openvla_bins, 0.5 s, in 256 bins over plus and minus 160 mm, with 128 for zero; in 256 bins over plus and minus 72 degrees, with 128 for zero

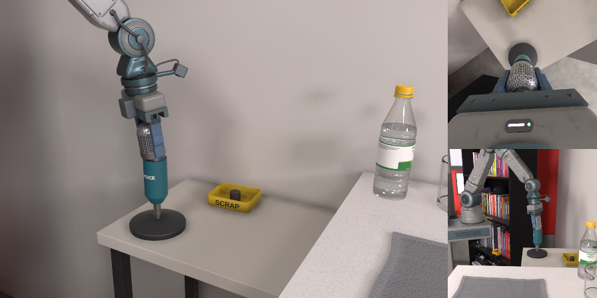R -148 -3 868, 11 91 39, 56 27 -78, 51. Camera 1260, 1 -95 -32

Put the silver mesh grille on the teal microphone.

132 129 131 122 126 135 105
